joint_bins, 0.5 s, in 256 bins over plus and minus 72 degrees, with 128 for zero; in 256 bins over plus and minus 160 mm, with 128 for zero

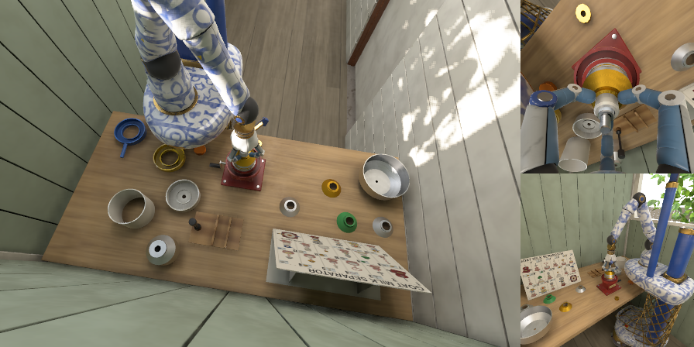R joints -43 21 20 134 -15 28 52, 214 285 175, 0 0 -100, 92 40 -1, 35, tips 0 -26 133, 22 13 132, -22 13 132. Torso joints 574. Base. Camera 606 359 942, -39 -1 -92, -16 99 6

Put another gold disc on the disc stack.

127 130 126 128 126 126 130 69 128 121 130 138 133 133 118 134 133 128 128 128 128
